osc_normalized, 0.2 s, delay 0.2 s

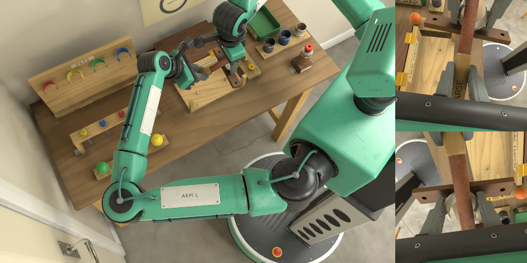R 446 9 273, -6 -5 -100, 91 -41 -3, 47. L 490 90 265, -28 -65 -71, -91 41 -2, 21. Base. Camera 100 572 1261, 25 -30 -92, -76 -65 0

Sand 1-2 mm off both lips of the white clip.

[-0.002, -0.006, 0.001, 0.000, 0.000, 0.000, 0.25, 0.037, 0.068, -0.026, 0.000, 0.000, 0.000, 1.00, 0.000, 0.000, 0.000]
